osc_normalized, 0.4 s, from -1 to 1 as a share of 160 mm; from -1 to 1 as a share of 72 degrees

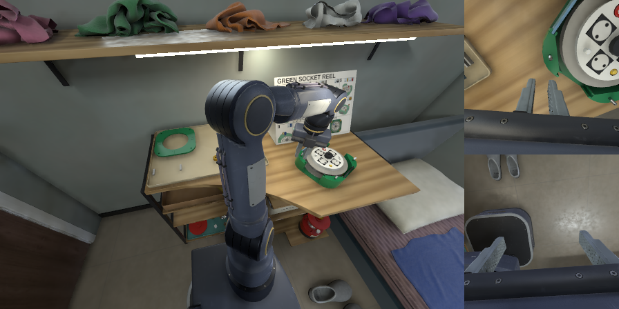R 328 -348 842, 0 0 -100, 0 -100 0, 110. L 325 420 876, 0 0 -100, 83 -55 0, 18. Base. Head 78 47. Camera -13 78 1309, 14 67 -73, 98 -20 0

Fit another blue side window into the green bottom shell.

[0.000, 0.000, 0.000, 0.000, 0.000, 0.000, -1.00, -0.508, 0.260, -0.007, -0.001, -0.004, 0.197, 0.67, 0.000, 0.000, 0.000, 0.000, 0.000]
